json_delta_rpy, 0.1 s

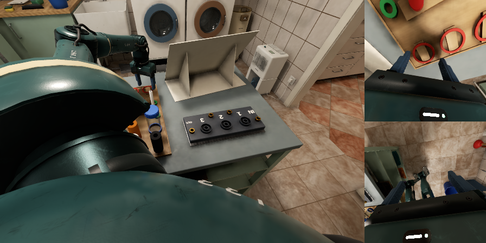R 327 -336 294, 1 -1 -100, -38 -92 1, 110. L 369 684 40, 0 0 -100, -44 90 0, 73. Base. Head 50 49. Camera 80 59 520, 42 50 -76, 76 -65 0

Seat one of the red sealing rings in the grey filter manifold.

{"left": {"position": {"x": -0.8, "y": -1.9, "z": -3.9}}}
